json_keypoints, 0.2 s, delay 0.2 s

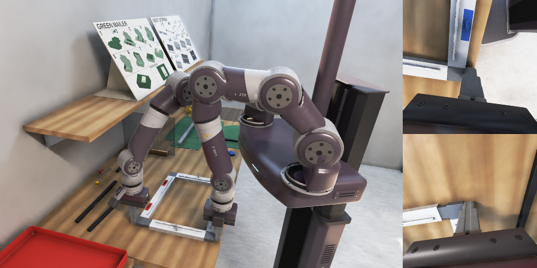R 521 -13 16, 1 0 -100, 92 -40 0, 0. L 257 101 19, -1 0 -100, -91 41 1, 0. Base. Camera 448 704 681, -18 -88 -44, -98 18 4
{"right": {"points": [520.0, -13.5, 135.9, 511.7, -9.0, 15.9, 530.0, -16.9, 16.0]}, "left": {"points": [258.2, 100.9, 139.3, 248.1, 105.0, 19.4, 266.4, 96.9, 19.2]}, "base": [0.0, 0.0, 0.000]}

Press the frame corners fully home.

{"right": {"points": [510.0, -9.4, 135.7, 501.5, -4.9, 15.6, 519.8, -12.9, 15.7]}, "left": {"points": [261.6, 99.5, 138.8, 251.4, 103.6, 18.9, 269.7, 95.5, 18.8]}}
